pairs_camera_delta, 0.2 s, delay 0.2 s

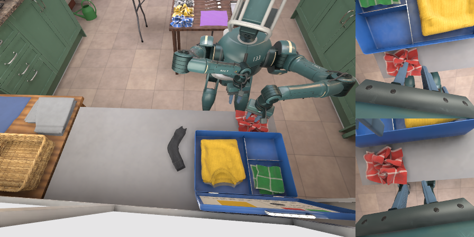R 329 -101 928, 7 63 77, -100 9 2, 36. L 388 -3 836, 4 46 89, -91 -36 23, 35. Base. Camera 1725, -5 -46 -89

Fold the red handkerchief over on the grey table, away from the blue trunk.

R: position x=+0 y=+0 z=+0 | L: position x=+1 y=+0 z=+0 | base forward=-22 left=+58 turn_left=-5.0
